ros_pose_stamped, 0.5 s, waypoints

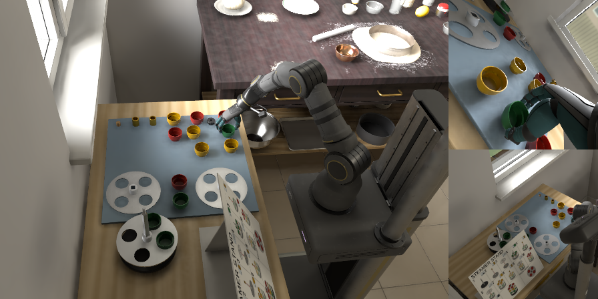R 325 -388 42, 1 -9 -100, 99 14 0, 47, tips 13 8 105, 18 69 105, 3 68 106. Base. Camera 587 709 1095, -16 -68 -72, -99 15 8
pose: {position: {x: 0.3254, y: -0.3882, z: 0.0420}, orientation: {x: 0.657, y: 0.753, z: -0.030, w: 0.032}}
gripper: {position: 0.0474}
thumb: {thumb_x: 0.0130, thumb_y: 0.0084, thumb_z: 0.1047}
index: {index_x: 0.0175, index_y: 0.0689, index_z: 0.1052}
middle: {middle_x: 0.0031, middle_y: 0.0677, middle_z: 0.1058}
base: {forward: 0.0000, left: 0.0000, turn_left: 0.000}

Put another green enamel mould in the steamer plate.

pose: {position: {x: 0.3397, y: -0.3666, z: 0.0917}, orientation: {x: 0.657, y: 0.753, z: -0.030, w: 0.031}}
gripper: {position: 0.0298}
thumb: {thumb_x: 0.0138, thumb_y: 0.0243, thumb_z: 0.1030}
index: {index_x: 0.0176, index_y: 0.0584, index_z: 0.1045}
middle: {middle_x: 0.0040, middle_y: 0.0605, middle_z: 0.1044}
